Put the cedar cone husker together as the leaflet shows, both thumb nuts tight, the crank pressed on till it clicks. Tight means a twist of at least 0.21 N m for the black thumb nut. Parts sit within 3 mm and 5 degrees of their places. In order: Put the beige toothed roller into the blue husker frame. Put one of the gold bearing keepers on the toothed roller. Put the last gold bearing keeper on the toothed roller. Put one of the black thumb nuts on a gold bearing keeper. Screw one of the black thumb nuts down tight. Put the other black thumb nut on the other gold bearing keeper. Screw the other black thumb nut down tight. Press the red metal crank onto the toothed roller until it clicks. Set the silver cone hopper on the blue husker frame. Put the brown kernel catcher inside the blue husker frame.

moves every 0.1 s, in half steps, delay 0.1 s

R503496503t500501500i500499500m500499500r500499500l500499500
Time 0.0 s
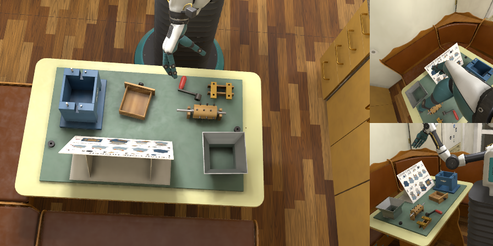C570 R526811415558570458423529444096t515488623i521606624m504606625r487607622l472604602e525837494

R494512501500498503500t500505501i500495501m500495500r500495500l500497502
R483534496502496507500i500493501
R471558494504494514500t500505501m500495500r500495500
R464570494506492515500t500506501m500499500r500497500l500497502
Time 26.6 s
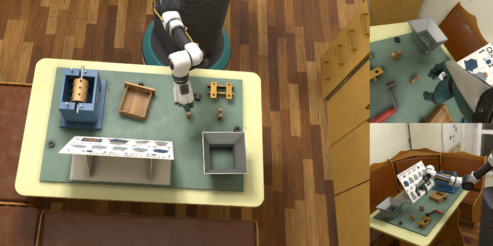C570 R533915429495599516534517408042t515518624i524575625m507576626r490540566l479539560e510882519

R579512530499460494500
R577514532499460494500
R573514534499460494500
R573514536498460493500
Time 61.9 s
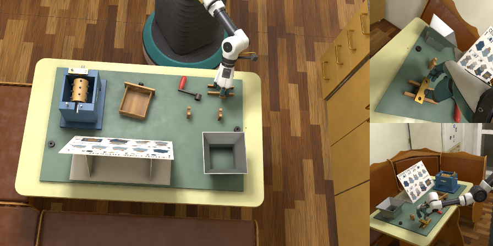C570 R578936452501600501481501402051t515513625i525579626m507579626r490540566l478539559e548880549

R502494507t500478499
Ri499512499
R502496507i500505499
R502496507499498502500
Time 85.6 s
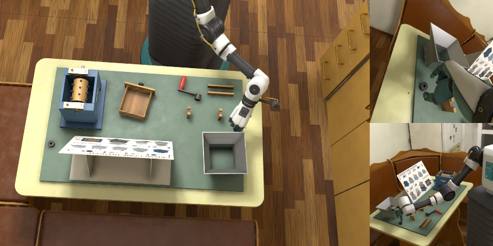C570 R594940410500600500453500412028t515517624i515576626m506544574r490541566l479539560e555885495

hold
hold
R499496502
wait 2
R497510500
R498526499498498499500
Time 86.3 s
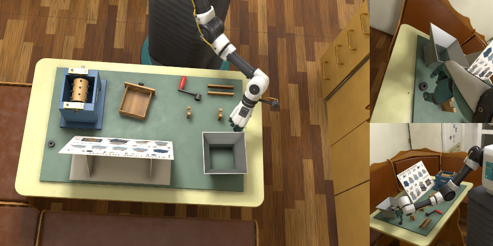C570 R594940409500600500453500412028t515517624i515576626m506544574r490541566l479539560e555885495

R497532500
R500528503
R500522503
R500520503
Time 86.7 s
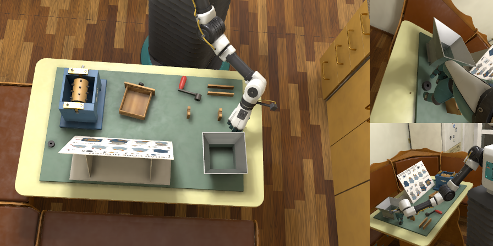C570 R594947409500600500454500411028t515517624i515576626m506544574r490541566l479539560e556884495

hold
hold
hold
hold
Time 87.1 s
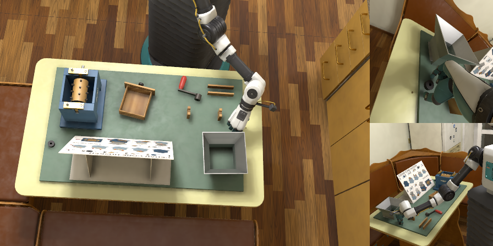C570 R594949409500600500454500411028t515517624i515576626m506544574r490541566l479539560e557884495

Rt500506500i500494500
hold
Rt500506500i500494500
Rt500504500i500494500
Rt500504500i500494500
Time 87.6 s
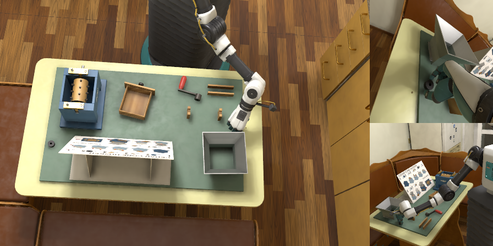C570 R594949409500600500454500411018t515523624i515570626m506544574r490541566l479539560e557884495

Rt500504500i500494500
Rt500504500i500494500
Rt500502500i500498500
Rt501504499i501494498m500500499r500500499l500500499
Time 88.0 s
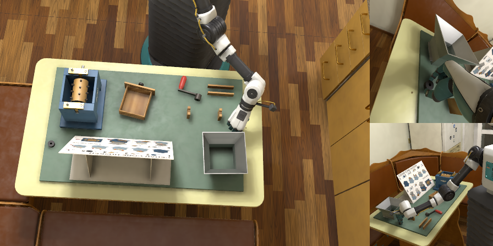C570 R594949409500600499454500411013t515526625i515565626m506544574r490541566l479539560e557884495

Rt501509497i502489496m500500497r500500497l500500498
Rt501513496i502486495l501500497
R500490503t501514496i502488496m500500497r500500497
R500482503i501489497m500500497r500500497l501501497
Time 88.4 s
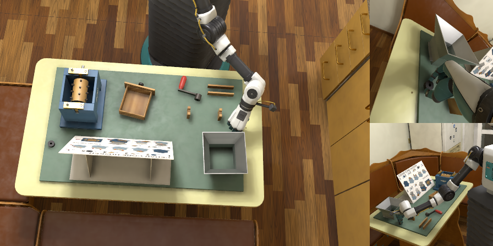C570 R594949409500600500454500411011t515527624i516562625m506544572r490541564l479539557e557884495

R499478502m500500497r500500497
R497478503t501513497m500500497r500500497l500500498
Rm500500497r500501497l500500498
hold
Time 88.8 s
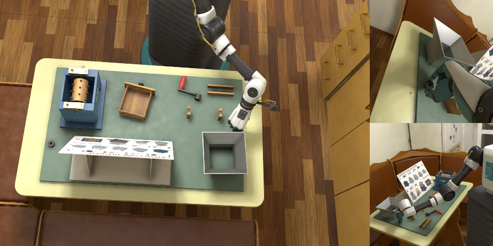C570 R594946409501600499454500411011t515527624i515563625m506544568r490541560l479539554e556884495

R500496503i502487496m500500497r500501497l500501498
hold
Rm500500497r500501498l500501498
R500492510502496501500
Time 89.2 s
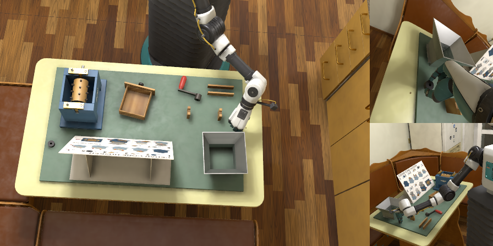C570 R594946409500600500454500411011t515527624i515563625m506544565r490542557l478540552e556884495

R501482521502488501500
R499470533503480500500
R500456538503474500500
R499440536503468500500
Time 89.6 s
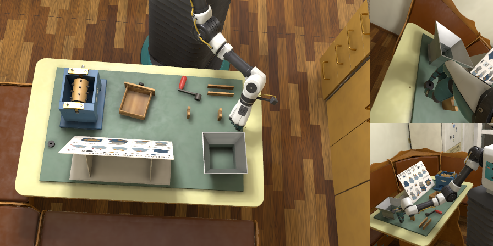C570 R594941414500600501465501406011t515527624i515563625m507544563r490542556l478541551e550889499

R500426528504464498500
R501414521504460498500
R501406514501460498500
R501402511501460498500
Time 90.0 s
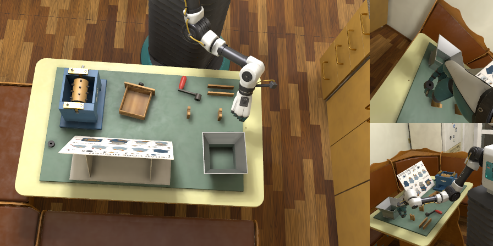C570 R594925419500600503491503400011t515527624i515563625m507544563r490542556l478541551e541892499

R500398510501460498500
R500400510501460498500
R501404511500462500500
R501408511498464499500
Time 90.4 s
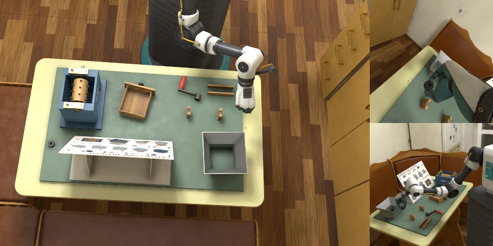C570 R594906420500600503519503402011t515527624i515563625m507544563r490542556l478541551e534889493

R500418513498468499500
R501440511500476500500
R501468508500488500500
hold
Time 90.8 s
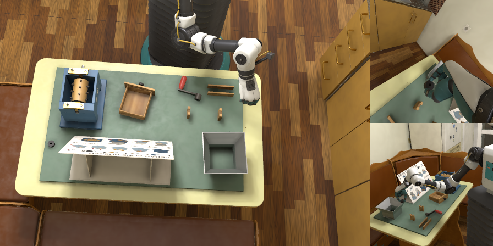C570 R594894422500600502534502406011t515527624i515563625m507544563r490542556l478541551e531886488

hold
hold
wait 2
B499499500
B496497500
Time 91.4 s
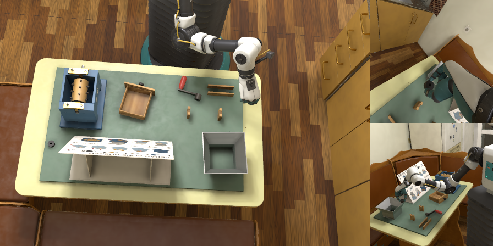C570 R594894422500600502535502406011t515527624i515563625m507544563r490542556l478541551e531885487

R499496502 B493495500
B490493500
B487491500
B484490500
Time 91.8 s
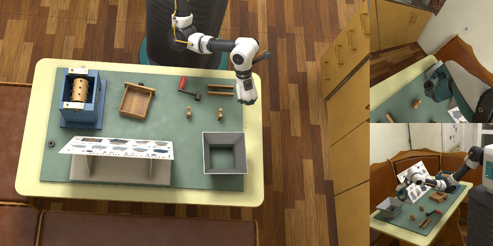C570 R591894422500600502535502406011t515527624i515563625m507544563r490542556l478541551e527885487

B481488500
B479486500
B476483499
B474482499
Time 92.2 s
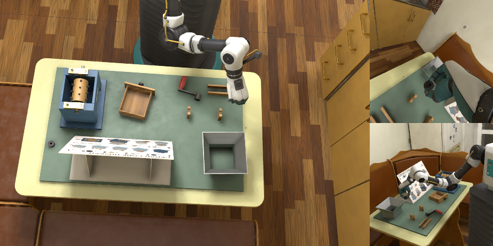C570 R581894422500600502535502406011t515527624i515563625m507544563r490542556l478541551e519885487

B471480500
B468479500
B466477499
B465476499
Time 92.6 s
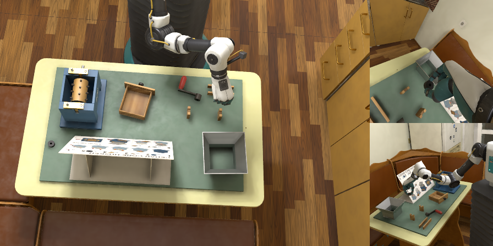C570 R566894421500600502535502406011t515527624i515563625m507544563r490542556l478541551e504885486

B463474499
B461474500
B458472500
B458471499
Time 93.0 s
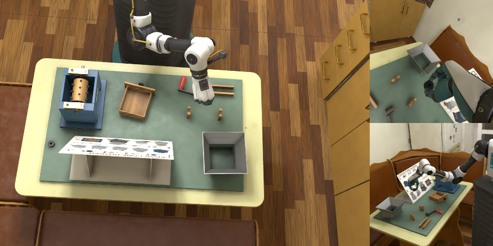C570 R547894420500600502534502406011t515527624i515563625m507544563r490542556l478541551e486885486

B457471499
B456470499
B455470500
B454469499
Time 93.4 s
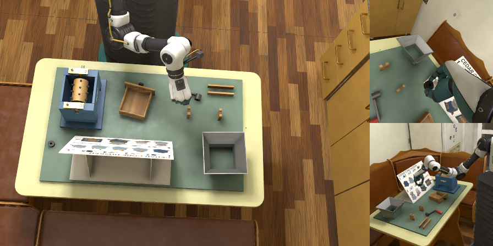C570 R525894420500600502534502406011t515527624i515563625m507544563r490542556l478541551e465885485

B454469499
B453468499
B453468499
B453468499
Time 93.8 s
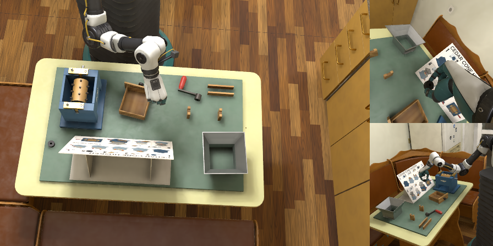C570 R499894419500600502534502406011t515527624i515563625m507544563r490542556l478541551e436885485

B454469500
B455469500
B455469499
B456470499
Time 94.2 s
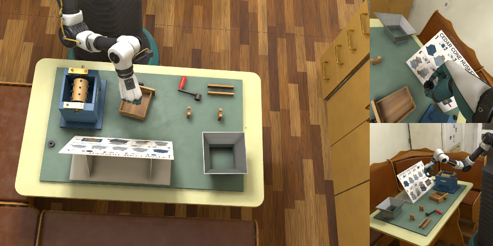C570 R479894418500600502534502406011t515527624i515563625m507544563r490542556l478541551e419885484

B457471499
B458471500
B460473499
B461474499
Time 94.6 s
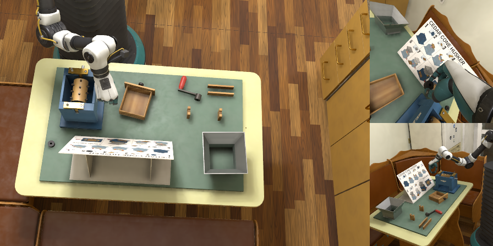C570 R457894418500600502534502406011t515527624i515563625m507544563r490542556l478541551e397885484

B463475499
B465476500
B467478500
B469479500
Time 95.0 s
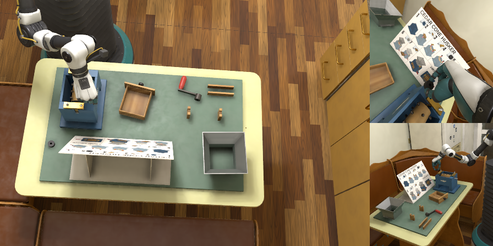C570 R439894417500600502533502406011t515527624i515563625m507544563r490542556l478541551e378885483

B472480499
B474482499
Rt500512497m500501500r500501499l500501500 B476484500
B479486500
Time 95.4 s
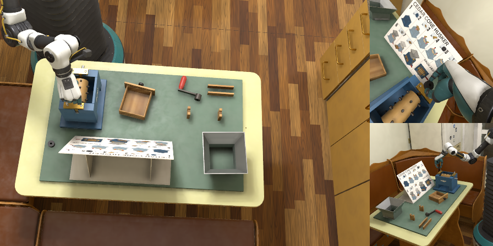C570 R423894417500600502533502406011t515527624i515563625m507544563r490542556l478541551e361885483

B481487500
B485490500
B488492500
B491494500
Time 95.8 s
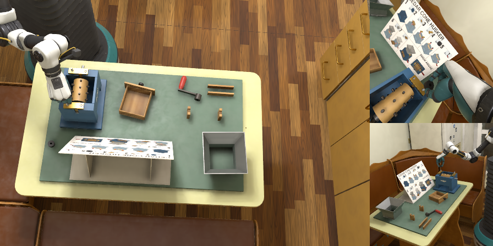C570 R416894417500600502533502406011t514527624i515563625m507545563r490543555l478542551e354885483

B493495500
hold
hold
hold
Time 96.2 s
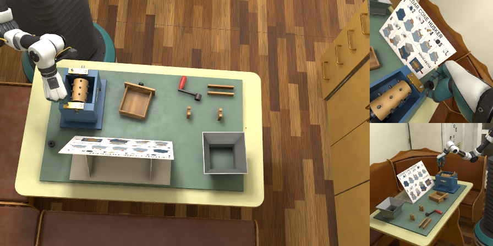C570 R413894417500600502533502406011t514527624i515563625m507545563r490543555l478542551e351885483

hold
hold
hold
hold
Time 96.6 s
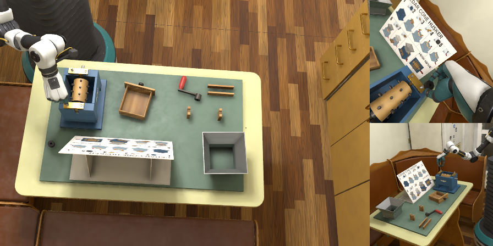C570 R413894417500600502533502406011t514527624i515563625m507545563r490543555l478542551e351885483

R500494503500490500500
R502492501500480500500
R503490500500472500500
R503490500498468499500
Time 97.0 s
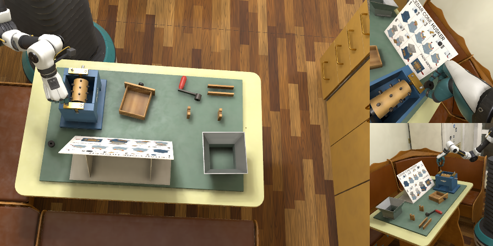C570 R413893417500600502541502409011t514527624i515563625m507545563r490543555l478542551e349884482

R502490501498464499500
R502488501498462499500
R503488503498462499500
R503490503498460499500
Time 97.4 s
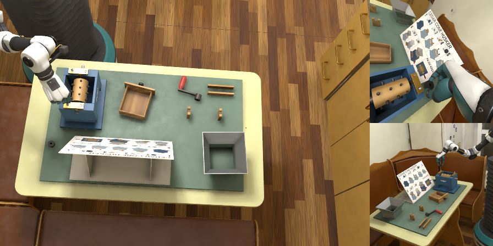C570 R414892416500600501563501422011t514527624i515563625m507545563r490543555l478542551e342880477

R500492503498460499500
R499492504498462499500
R498498506498462499500
R498506506500464497500
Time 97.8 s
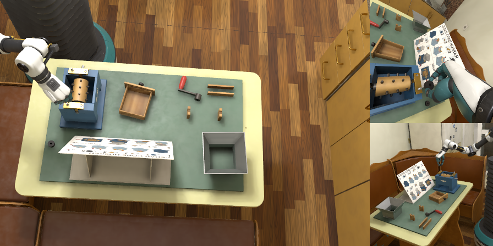C570 R414891416500600500582500442011t514527624i515563625m507545563r490543555l478542551e334875473

R496516505500466497500
R496524505500472497500t502512497
R499534504500484500500
R499534504500494500500
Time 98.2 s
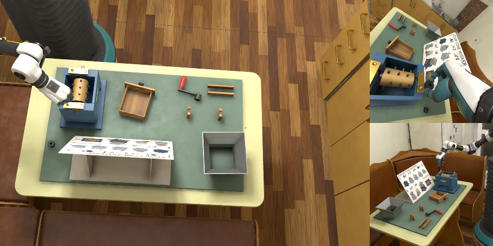C570 R413896417501600500592499461012t515527624i515563625m507545563r490543555l478542551e329871471

R500522503
R500506503
hold
hold
